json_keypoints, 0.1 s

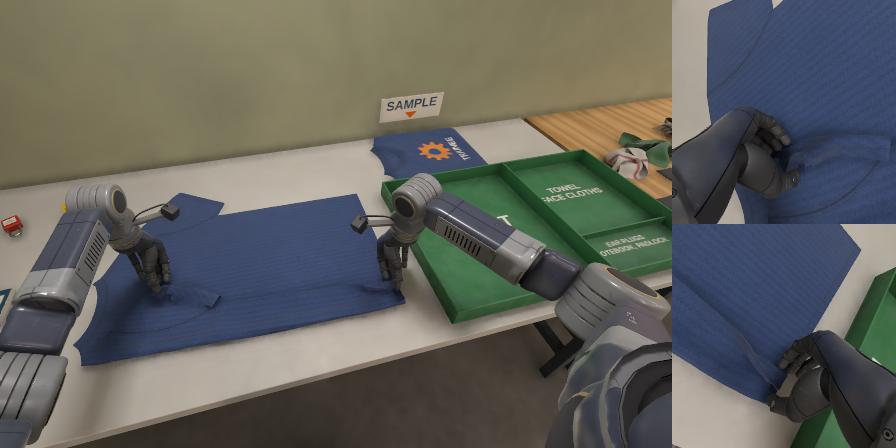R 501 -257 49, -47 0 -88, 88 -1 -47, 37, tips 15 21 125, 21 72 125, 4 73 125, -12 73 122, -28 75 109. L 625 244 49, -48 0 -88, -88 1 48, 35, tips 15 -22 125, 21 -72 125, 4 -72 126, -12 -73 122, -28 -75 109. Base. Head -15 45. Camera 113 -22 658, 68 -18 -71, -26 -97 0
{"right": {"points": [557.9, -257.0, 154.7, 476.3, -256.4, 62.3, 526.2, -257.0, 35.6], "thumb": [15.0, 20.9, 124.5], "index": [20.6, 72.3, 125.0], "middle": [3.9, 72.8, 125.2], "ring": [-12.3, 73.2, 121.6], "little": [-28.0, 74.9, 109.2]}, "left": {"points": [682.2, 243.4, 154.5, 600.7, 244.1, 62.2, 649.2, 243.6, 35.9], "thumb": [14.7, -21.9, 124.6], "index": [21.0, -72.0, 125.4], "middle": [4.0, -72.1, 125.6], "ring": [-12.3, -72.7, 121.6], "little": [-28.0, -74.5, 109.5]}, "base": [0.0, 0.0, 0.000], "head": [-0.263, 0.784]}

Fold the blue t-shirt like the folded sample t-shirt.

{"right": {"points": [568.2, -257.4, 170.6, 486.4, -256.3, 77.8, 539.6, -256.8, 50.2], "thumb": [15.0, 19.1, 124.5], "index": [20.6, 73.8, 125.0], "middle": [3.9, 74.5, 125.1], "ring": [-12.3, 75.0, 121.6], "little": [-27.0, 76.4, 109.2]}, "left": {"points": [691.4, 242.6, 170.2, 608.9, 243.9, 78.0, 662.3, 243.4, 49.9], "thumb": [14.8, -19.8, 124.6], "index": [21.0, -74.1, 125.4], "middle": [4.0, -74.2, 125.6], "ring": [-12.3, -74.7, 121.6], "little": [-27.0, -76.6, 109.5]}, "base": [-0.1, 0.0, 0.000]}
